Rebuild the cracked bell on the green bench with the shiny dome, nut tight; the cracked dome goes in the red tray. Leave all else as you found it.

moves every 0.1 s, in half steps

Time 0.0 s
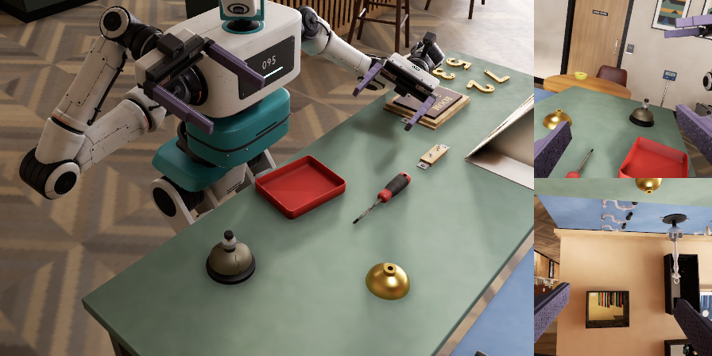C539 R487620449579529445560486579128e397657453 L563661510443507418422466552128e581700623

hold
R500496500 L500496500
R500486500e500486500 L500486500e500486500
R500470500e503472499 L500470500e499470502
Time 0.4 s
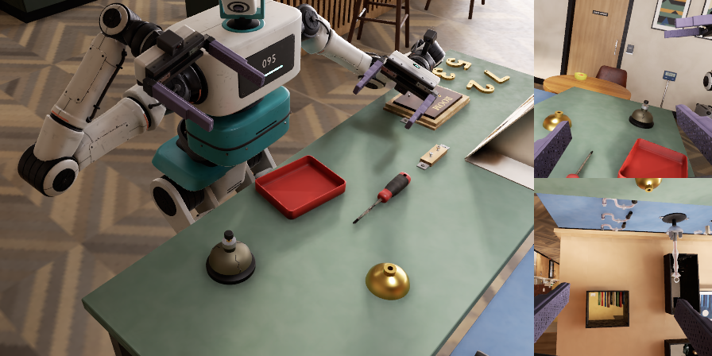C539 R487618449579529445560486579128e396655453 L563659510443507418422466552128e581698623

R500458500e500458500 L500458500e500458500
R500450500e494448504 L500450500e503454497
R500450500e494450504 L500450500e503456497
R500456500e499458502 L500458500e500458500
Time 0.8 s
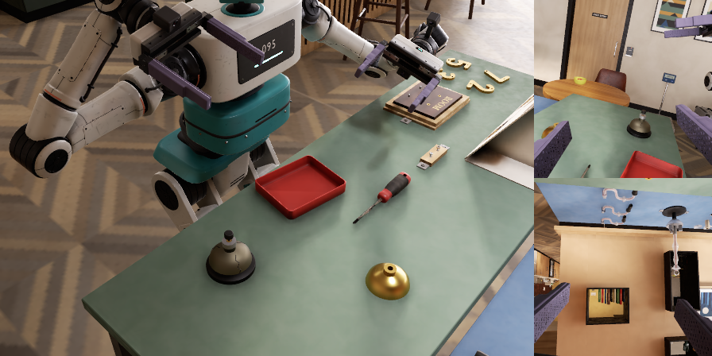C539 R487607449578529445560486579128e396645453 L563648510443507418422466552128e582689623

R500458500e500458500 L500458500e500458500
R500460500e501460498 L500458500e500458500
R500458500e500460500 L500458500e500458500
R500460500e501460498 L500460500e499458502
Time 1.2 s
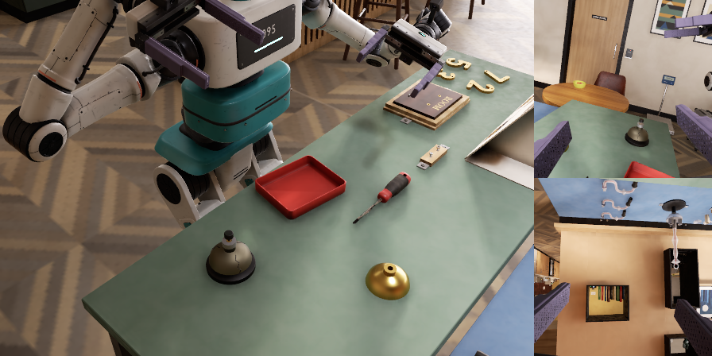C539 R487598449579529445560486579128e395636453 L563639510443507418422466552128e582679623

R500460500e501460498 L500460500e500460500
R500462500e501462498 L500462500e500462500
R500464500e503466499 L500464500e497464501
R500474500e509476495 L500474500e494468504
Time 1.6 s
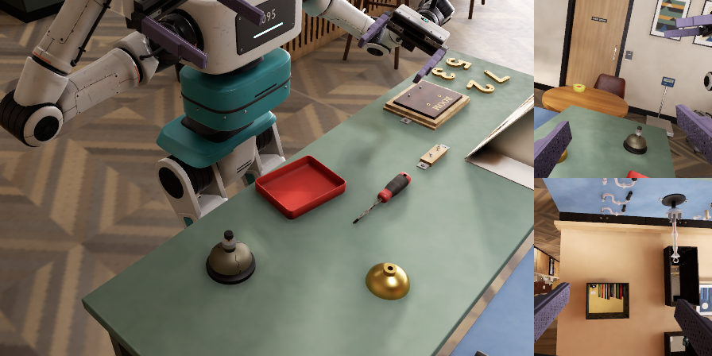C539 R487590449579529445560486579128e396627453 L563631510443507418422466552128e582671623

R500488500 L500488500e495482502
hold
hold
hold
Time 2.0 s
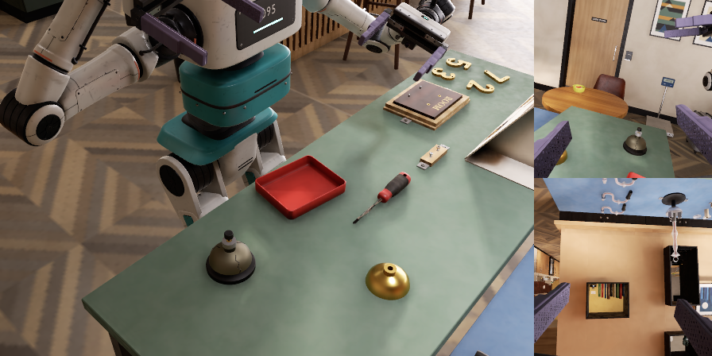C539 R487589449579529445560486579128e397626453 L563630510443507418422466552128e581668623

hold
hold
B496500493
B489500478
R495498502 L496498500 B480501460
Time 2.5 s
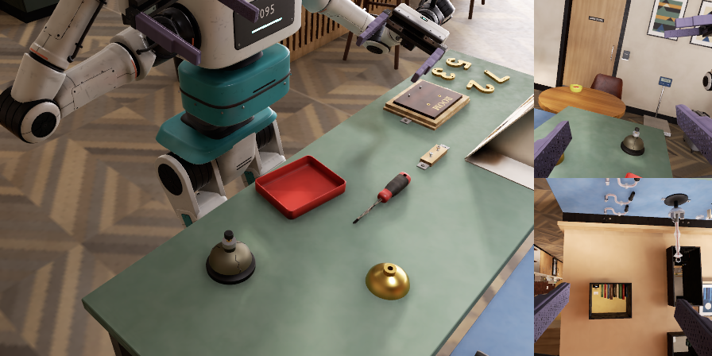C539 R483589449577529443562486577128e392626456 L560630509441507420423465554128e581668622

B473501446
L496498500 B469502439
B469502437
B471502442
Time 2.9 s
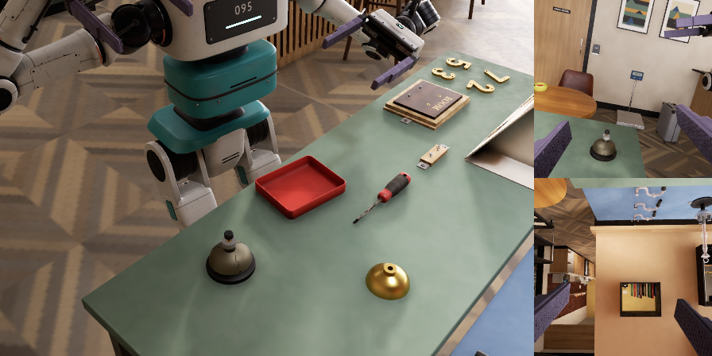C539 R451589459566529430575486565128e365626481 L538630503427507432434466567128e580668610

B476501452
B484500467
B493500484
R506502496 L505502498
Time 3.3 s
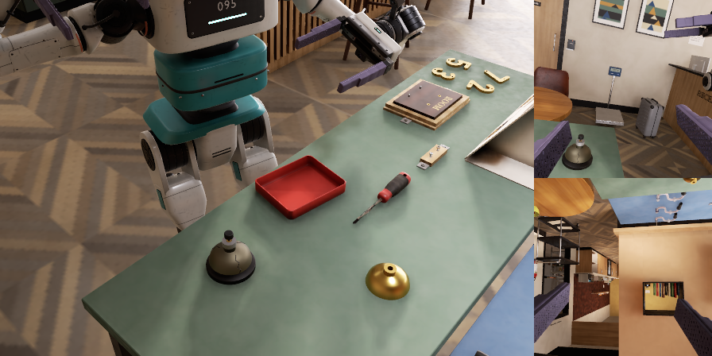C539 R434589468558529424581486556128e350626499 L525630502420507440441466573128e578668604

hold
L502500501
hold
R498500499
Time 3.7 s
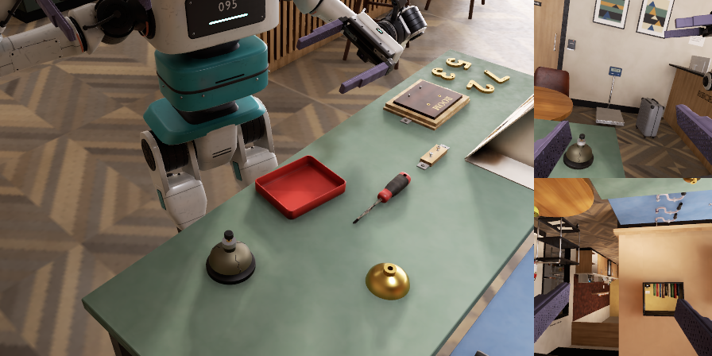C539 R435589467558529424581486556128e350626498 L526630502421507440441466573128e578668604

hold
hold
R508514477508504502500 L489514486500498496500
R517528453515508505500 L478530472501498494500
R524542434522512505500 L470544460502498490500
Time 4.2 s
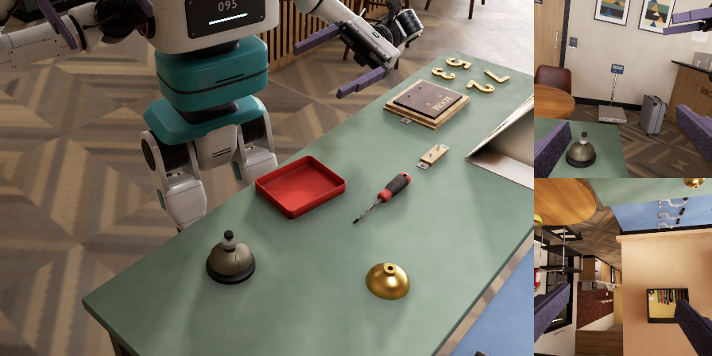C539 R437592462555535424583484553128e349623500 L523633499421509439440467573128e578669603

R528550425526514505500 L464552453501496487500
R531562426528514506500 L459556450501494487500
R532574435527516508500 L460558449501494487500
R532586453527516508500 L462558448502494486500
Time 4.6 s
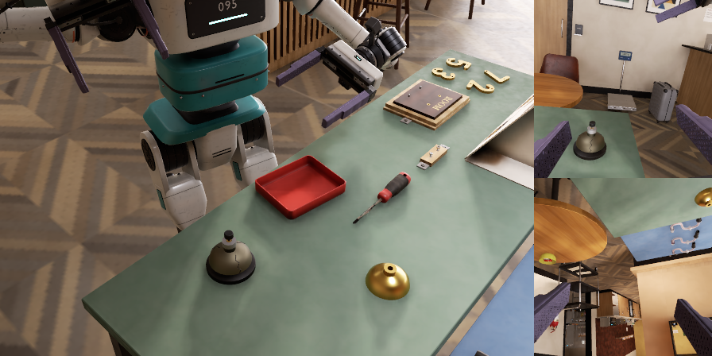C539 R443606447544553427590479539128e348604506 L515645488424517437435472570128e575671595

R534594469528514506500 L463558450502494486500
R533600480528514506500e541426488 L462556449500496487500
R533600484528516506500e552430478 L462558448501496487500
R534598489530516507500 L464558448502494486500
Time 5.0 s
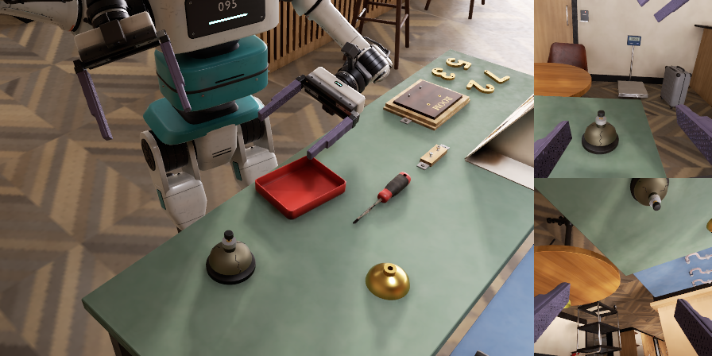C539 R450627441532570436595478523128e357586505 L506658477428525435430478568128e571673587

R535594492530516507500 L464556448502494486500
R535586492530516507500 L465556447502494486500
R533580491532514506500 L465558447502494486500
R535572492532514506500 L465558447502494486500
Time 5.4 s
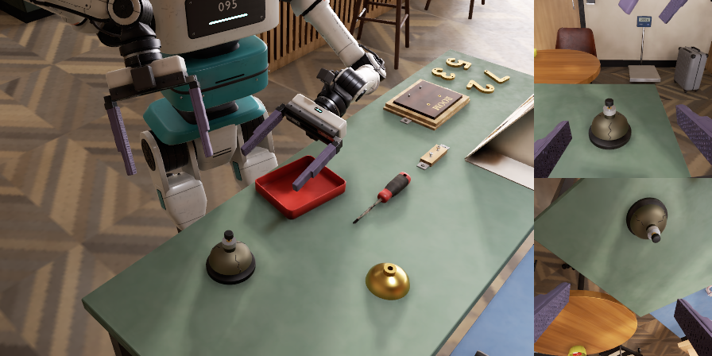C539 R458646439521585451598480507128e374575496 L498670465434533432426485565128e565675577

R536568494530516507500 L464558448502494486500
R540562494530516507500e576516444 L467556447500494485500
R540558494530516507500e566540438 L467556447500494485500
R539554496530516507500e567544445 L466558445502494486500
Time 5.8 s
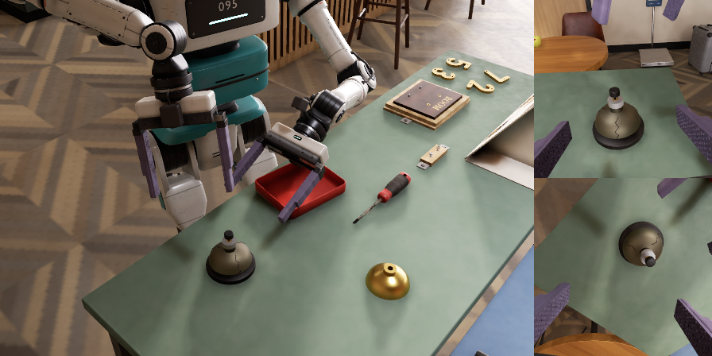C539 R466660437510595470599487490128e392577484 L490683454441541430422493562128e557676568

R541548497530516507500e575536457 L469554448502494486500
R545544498530516507500e579532466 L475544458501496487500
R548538500528514506500e571556460 L483532470502496492500
R539530502523512504500e545576459 L491518485
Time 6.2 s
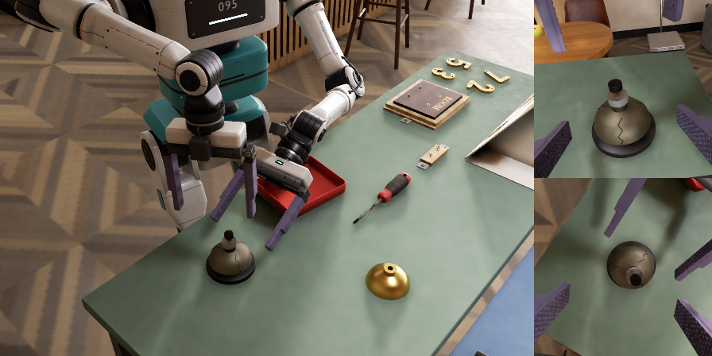C539 R476670437502600492597496476128e409587475 L484693444447547429420499560128e549675560

R523524502516510503500e523574469
Re509540484
R503502499
hold
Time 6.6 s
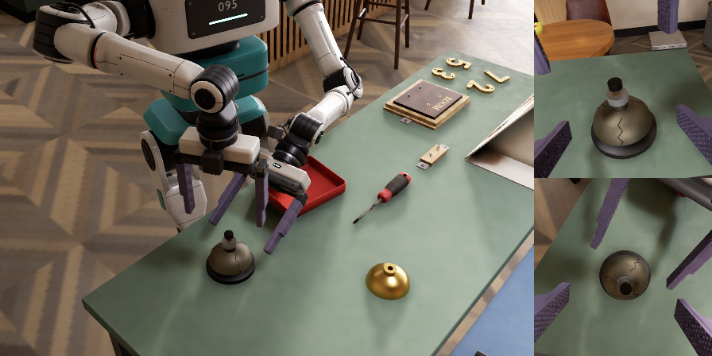C539 R479673437500600500596500472128e412597471 L484693444447547429420500559128e548675560

R500500500500500500500
hold
hold
hold
hold
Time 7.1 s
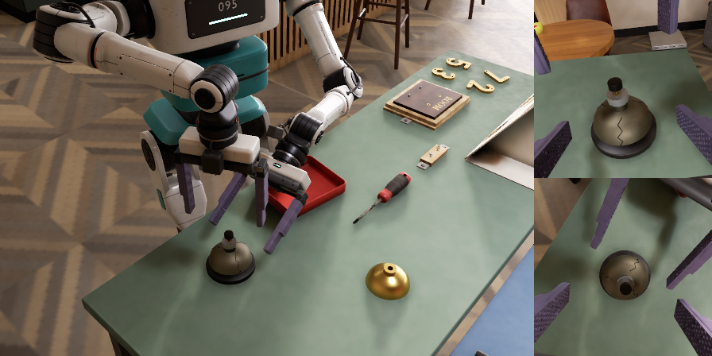C539 R479673437500600500596500472128e412597471 L484693444447547429420500559128e548675560

R500500500500540500460e498502499 L494508489
R500500500500582500460 L488518479500500500488
R498502499500596500460e500500500 L478526470
R500502500500592500500 L478532466
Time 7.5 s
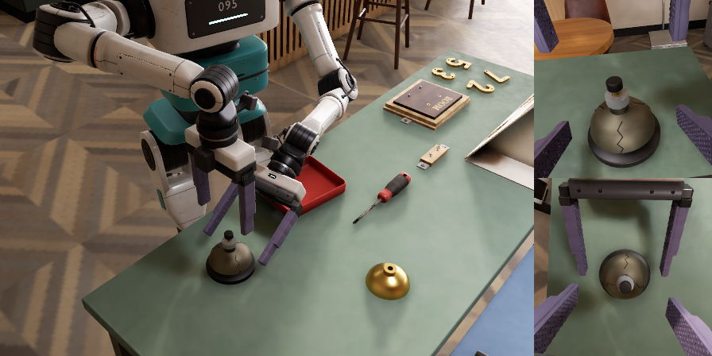C539 R479673437500600500565500424096e412597471 L481698439447547429420499560128e544675557

R500512500501566498460 L481530469
R500512500501530498460 L486526478
R500506500500508500460 L492516488
R500500500500500500460
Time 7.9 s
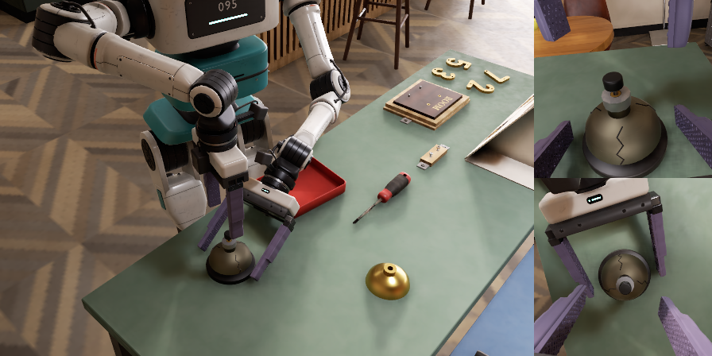C539 R479675437501600500547499412082e412596471 L478702435447547429420500560116e539674553

R500500500500500500500
R500500500500500500473
hold
hold
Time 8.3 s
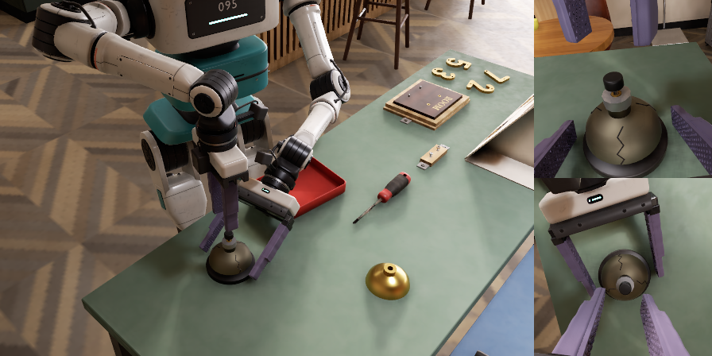C539 R479675437501600500547500412044e412596471 L478702435447547429420500559116e539674553

hold
hold
R486488511e479498502
R470476523e458492505
R455466532e442484511
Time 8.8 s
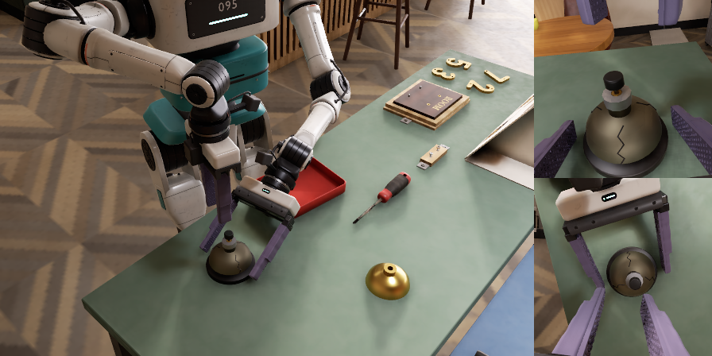C539 R475672441501600499547499412044e408595471 L478702435447547429420499559116e539674553

R442464540e435478517
R435466547e428468527
R427468555
R423470557
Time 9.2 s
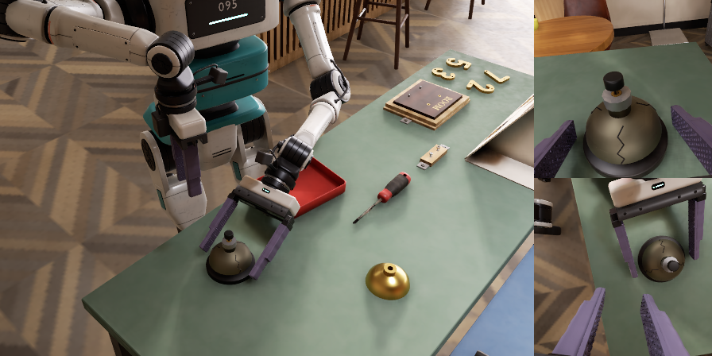C539 R460664451501600499547498412044e391590477 L478702435447547429420499559116e539674553

R423472557
R421472556
R421472556e420524536
R423472557e424534536
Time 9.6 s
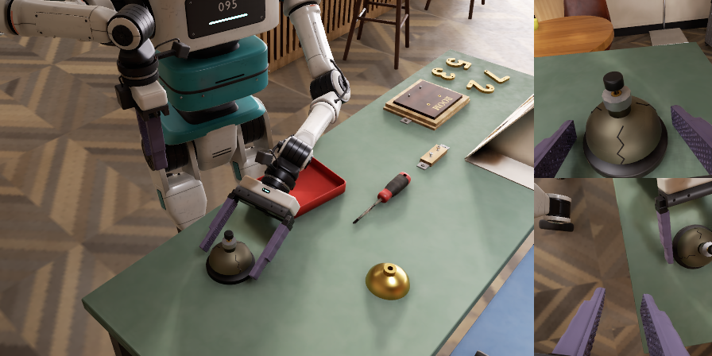C539 R443658464502600499547498412044e372592485 L478702435447547429420499559116e539674553

R423472557e428540537
R421472556
R424472556
R437478546
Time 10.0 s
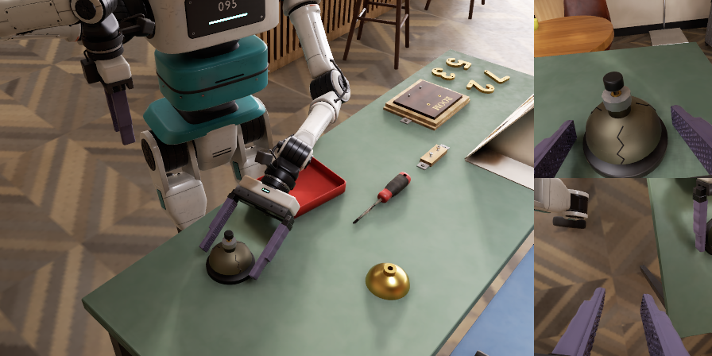C539 R427652476502600499547498412044e357603494 L478702435447547429420500560116e539674553

R455486532
R476492518
hold
hold
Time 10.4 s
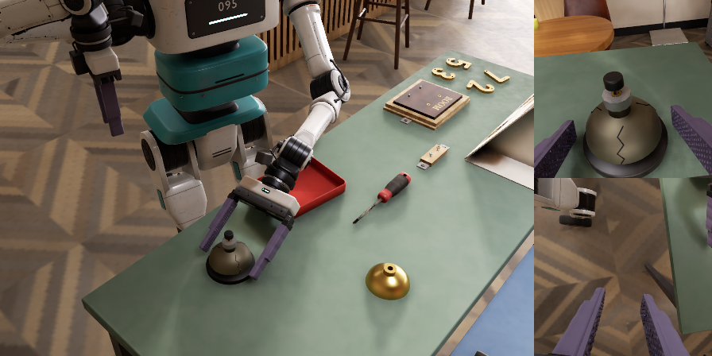C539 R422650479501600500547499412044e353608497 L478702435447547429420500559116e539674553

hold
hold
hold
R499500497501502498500
R498502495501506498500
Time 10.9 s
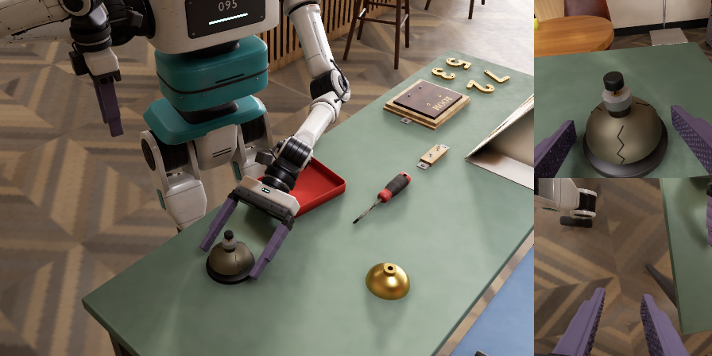C539 R422650479501600500546500411044e353608497 L478702435447547429420500559116e539674553

R497502492502508496500
R495504491502510495500
R494504489503512493500
R495506487506514492500
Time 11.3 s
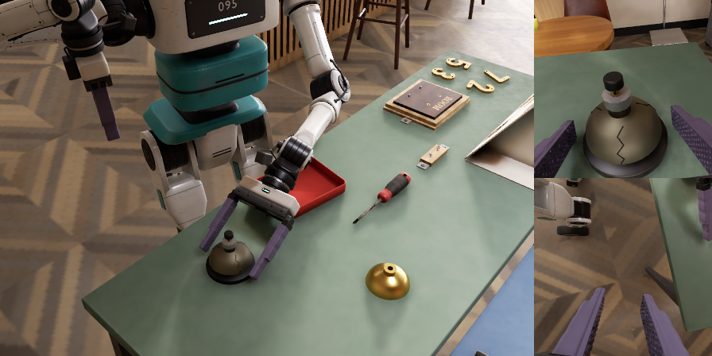C539 R421651476506600502538500408044e352611498 L478702435447547429420500559116e539674553

R496508485507516490500e491518511
R497510483508516488500e490518513
R498512481508518488500
R499516482508518486500
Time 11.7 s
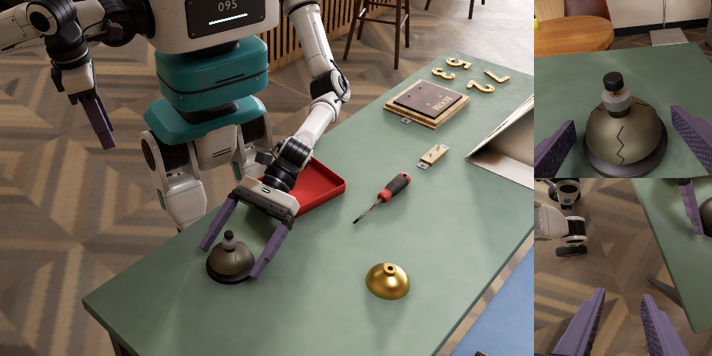C539 R421654473516599507526503403044e349616500 L478702435447547429420500559116e539674553

R503518479511518485500
R505520478511518485500e499538502 Le500500500
R512524479513518486500e504544495
R521526479514516484500e508548493
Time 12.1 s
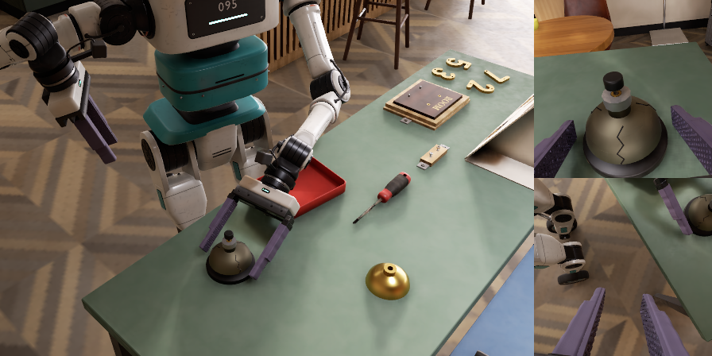C539 R423658468529595514513510401044e349625500 L478702435447547429420500559116e539674553

R525528479514516484500e510546492
R531530479516514485500e518546484
R540530481516510485500e525548479
R549530480515508487500e531548475
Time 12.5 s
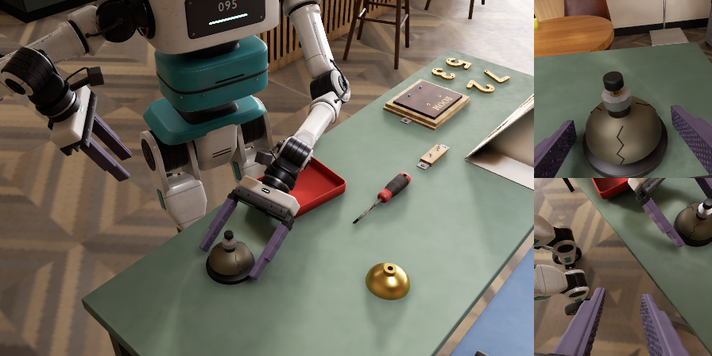C539 R430665464541589522506521402044e353635497 L478702435447547429420500559116e539674553

R556530484514506489500e538540469
R562528484513502491500e542530466
R568526487513500495500e545524463
R571524489511498496500e551516460
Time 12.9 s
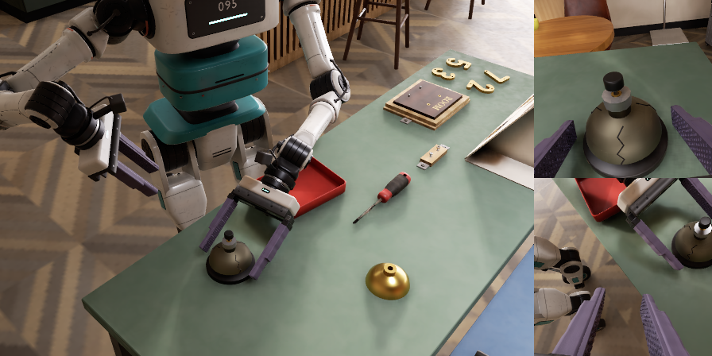C539 R444671460545584531507531405044e362643489 L478702435447547429420500559116e539674553

R573522489509496500500e554508459
R574518492505496502500e556502460
R573514494502496505500e556490460
R569512494500494509500e558482460
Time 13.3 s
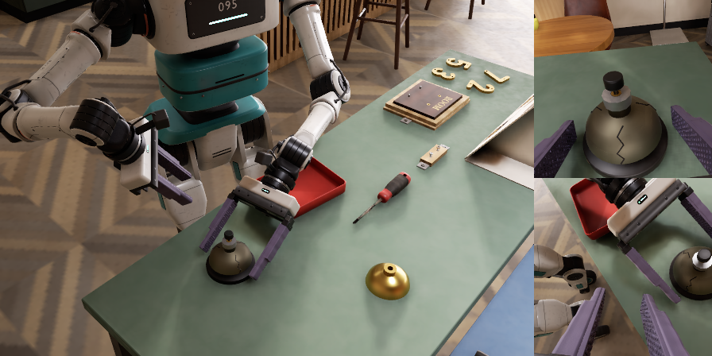C539 R460675459541584536509536407044e375643480 L478703435447547429420500559116e539674553

R563510491498494510500e559476463
R558508489494494513500e557468467
R552506487491496516500e555462470
R545502483488498517500e554458474
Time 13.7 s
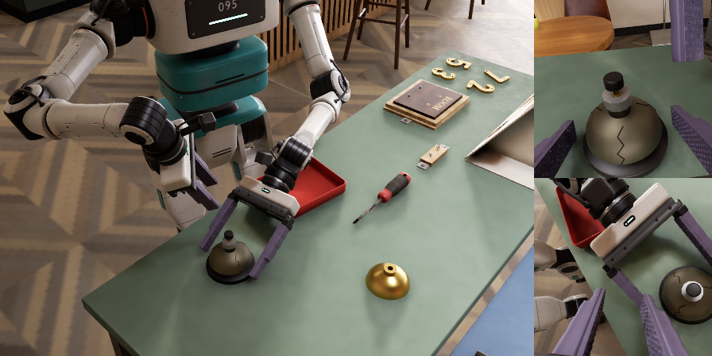C539 R473677456530589534510533406044e389637472 L478702435447547429420500559116e539674553

R538498480486498516500e549454479
R530496477484498517500e545450483
R523494473484500517500e541450488
R518490471482502516500e537450491 Le497504501
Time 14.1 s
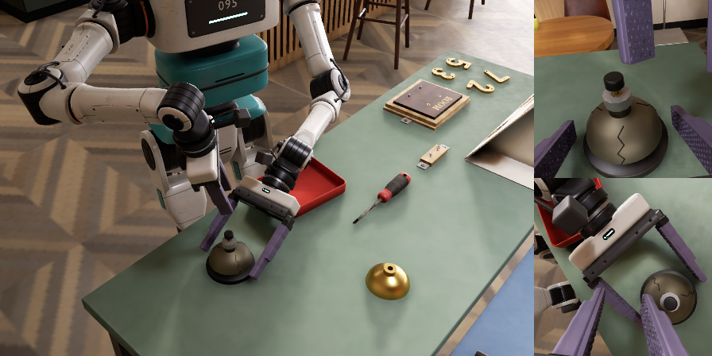C539 R479675451518595524507523403044e400626468 L478702435447547429420500559116e539673553

R512488468482502516500e535450496
R507484466483502514500e532452497
R504482467483502512500e527458499
R501482470483504512500e522464501
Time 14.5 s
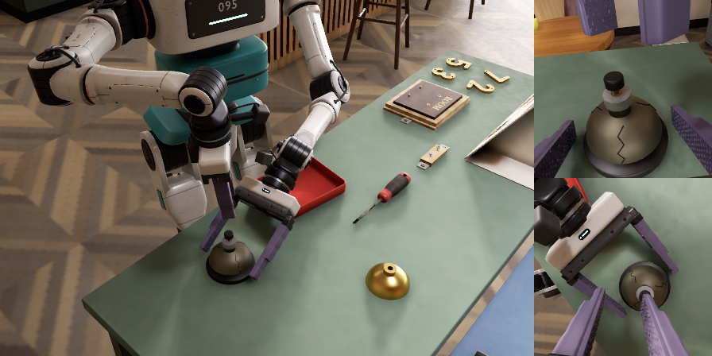C539 R480672443508599511503511401044e407616467 L478702435447547429420500559116e539674553

R500482471484504510500e521460503
R497486472488504508500e514468504
R497486479490502507500e512476503
R499488484491502505500e510480502
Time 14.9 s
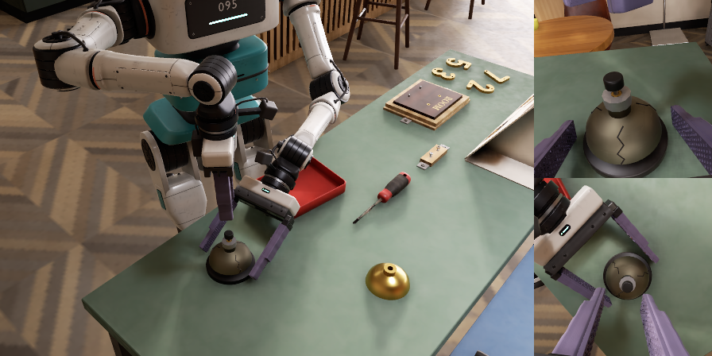C539 R480669438502600502500502400044e410609468 L478702435447547429420500559116e539674553

R500492491494502504500
R500496496
R499500497
hold
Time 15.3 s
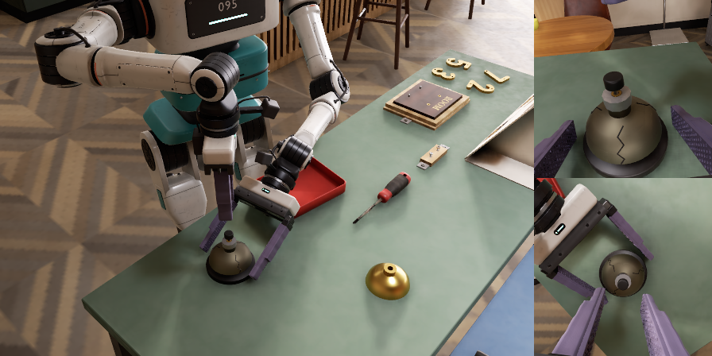C539 R480668437501600500500500400044e411607468 L478702435447547429420500559116e539674553

hold
R500514500 L502504501499500497500
R500530500 L502508501
R498544499500502500500 L500508500
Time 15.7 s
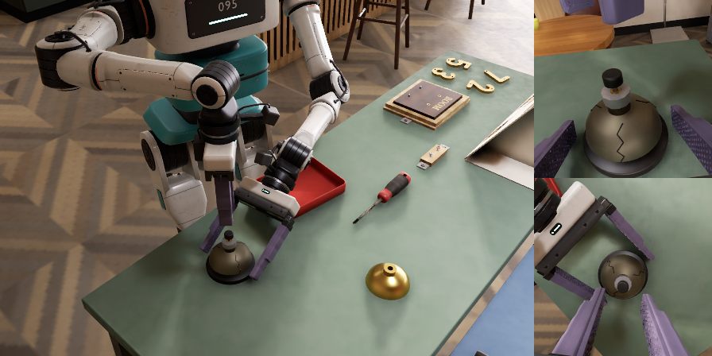C539 R480672437500600500499500400044e411609468 L478703435448547429420501559116e539674554

R500550500 L500504500500500500460
R500550500500502500500 L499500502500500500460
R500548500 L500500500500500500460
R499542502500502500500 L500500500
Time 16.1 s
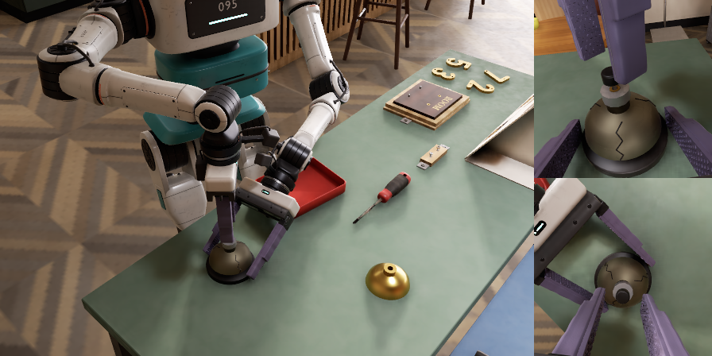C539 R480683437500600500498500400044e411613467 L478704435448547429420501559098e539674554

R500536500 L500500500500500500460
R500532500500502500500 L500498500500500500490
R500530500 L500498500500500500490
R500526500500502500500 L500498500500500500490
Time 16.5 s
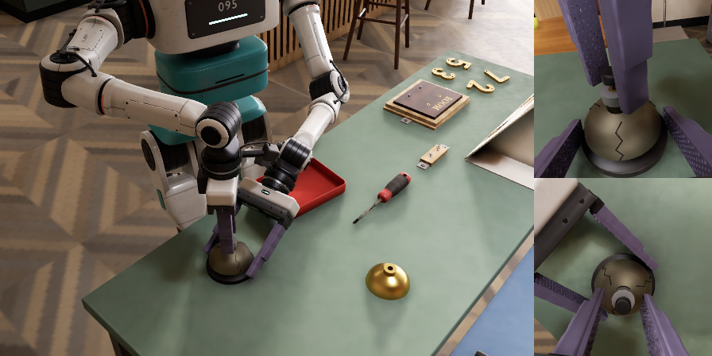C539 R480690437500600500497500400044e411617467 L478704435448547429420501559098e539674554

R500518500
R500508500498502499500
hold
R500500500
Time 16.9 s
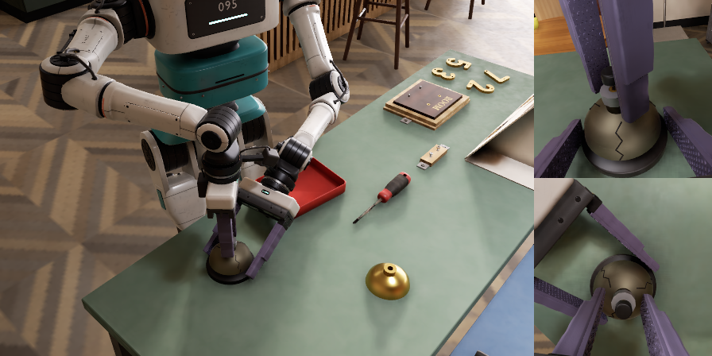C539 R480692437501600499495499400044e410618467 L478704435448547429420501559098e539674554

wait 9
R500500500500500500460
R500500500500500500460
R500500500500500500460
hold
hold
R500500500500500500473
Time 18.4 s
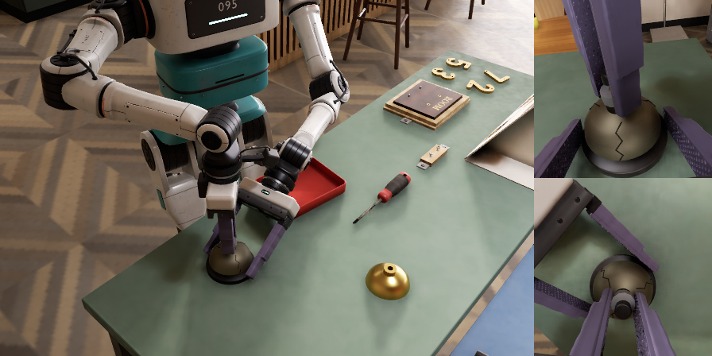C539 R480692437501600500495500400026e411618467 L478704435448547429420501559098e539674554

hold
hold
R500500500500476500500
R500500500500432500500
R500500500500404500500
